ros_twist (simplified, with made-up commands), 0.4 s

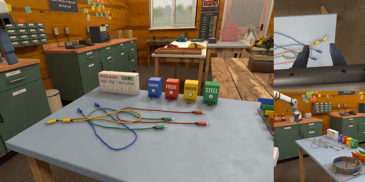R 399 310 251, 12 5 -99, -33 94 0, 45. Camera 290 -189 312, 72 59 -37, 62 -78 -4

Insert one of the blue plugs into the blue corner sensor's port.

twist: {linear: {x: 0.182, y: 0.013, z: -0.100}, angular: {x: 0.12, y: -0.24, z: 0.62}}
gripper: {position: 0.028}
